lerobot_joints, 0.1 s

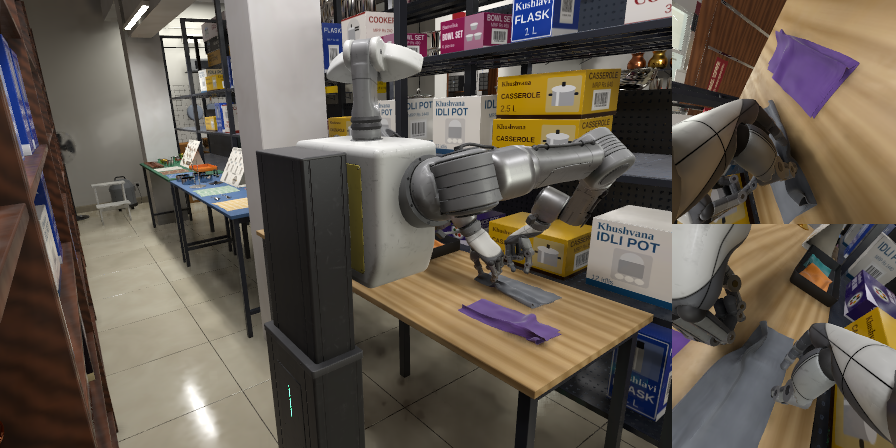R joints 92 25 -121 62 -26 40 114, 647 21 56, -9 -20 -98, 5 98 -21, 17, tips 15 28 134, 17 74 135, 7 47 80, -11 43 71. L joints 83 48 -113 123 28 -36 27, 535 55 53, 37 19 -91, 0 98 21, 17, tips 15 -27 134, 16 -74 136, 7 -47 80, -11 -43 71. Torso joints 735. Base. Camera -484 -735 597, 50 82 -28, 84 -54 -6
{"right_j1.pos": 91.5, "right_j2.pos": 25.2, "right_j3.pos": -121.3, "right_j4.pos": 62.2, "right_j5.pos": -26.1, "right_j6.pos": 40.0, "right_j7.pos": 113.8, "right_grip.pos": 16, "right_thumb_x.pos": 14.8, "right_thumb_y.pos": 27.6, "right_thumb_z.pos": 134.5, "right_index_x.pos": 16.5, "right_index_y.pos": 74.0, "right_index_z.pos": 135.3, "right_middle_x.pos": 6.7, "right_middle_y.pos": 46.7, "right_middle_z.pos": 79.8, "right_ring_x.pos": -10.8, "right_ring_y.pos": 43.2, "right_ring_z.pos": 71.3, "left_j1.pos": 82.6, "left_j2.pos": 48.0, "left_j3.pos": -113.1, "left_j4.pos": 123.4, "left_j5.pos": 28.3, "left_j6.pos": -36.3, "left_j7.pos": 26.6, "left_grip.pos": 16, "left_thumb_x.pos": 14.7, "left_thumb_y.pos": -27.3, "left_thumb_z.pos": 134.3, "left_index_x.pos": 16.0, "left_index_y.pos": -73.9, "left_index_z.pos": 135.5, "left_middle_x.pos": 6.6, "left_middle_y.pos": -47.2, "left_middle_z.pos": 80.1, "left_ring_x.pos": -10.7, "left_ring_y.pos": -43.3, "left_ring_z.pos": 71.0, "t1.pos": 735.0, "forward.pos": 0.0, "left.pos": 0.0, "turn_left.pos": 0.0}

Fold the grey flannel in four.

{"right_j1.pos": 92.0, "right_j2.pos": 27.0, "right_j3.pos": -121.2, "right_j4.pos": 63.4, "right_j5.pos": -26.4, "right_j6.pos": 40.5, "right_j7.pos": 113.4, "right_grip.pos": 16, "right_thumb_x.pos": 14.8, "right_thumb_y.pos": 27.7, "right_thumb_z.pos": 134.5, "right_index_x.pos": 16.4, "right_index_y.pos": 73.9, "right_index_z.pos": 135.2, "right_middle_x.pos": 6.6, "right_middle_y.pos": 46.8, "right_middle_z.pos": 79.6, "right_ring_x.pos": -10.8, "right_ring_y.pos": 43.6, "right_ring_z.pos": 70.7, "left_j1.pos": 83.3, "left_j2.pos": 46.1, "left_j3.pos": -112.4, "left_j4.pos": 123.4, "left_j5.pos": 29.2, "left_j6.pos": -37.8, "left_j7.pos": 27.5, "left_grip.pos": 16, "left_thumb_x.pos": 14.9, "left_thumb_y.pos": -26.8, "left_thumb_z.pos": 134.4, "left_index_x.pos": 15.8, "left_index_y.pos": -73.6, "left_index_z.pos": 136.1, "left_middle_x.pos": 7.0, "left_middle_y.pos": -47.2, "left_middle_z.pos": 80.3, "left_ring_x.pos": -10.7, "left_ring_y.pos": -43.3, "left_ring_z.pos": 71.1, "t1.pos": 735.0, "forward.pos": 0.0, "left.pos": -0.1, "turn_left.pos": 0.0}
